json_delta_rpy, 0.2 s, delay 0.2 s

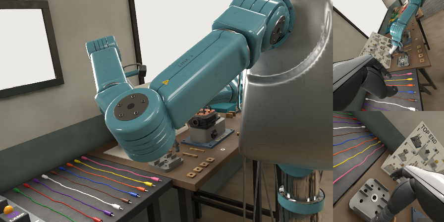R 490 21 74, 1 -1 -100, 100 -8 1, 96, tips 15 -19 119, 21 113 120, 4 114 121. L 392 269 274, 0 0 -100, -57 82 0, 15, tips 15 -26 124, 16 -67 126, 7 -43 74. Base. Camera -189 807 498, 61 -74 -26, -78 -61 -10

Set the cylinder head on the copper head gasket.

{}
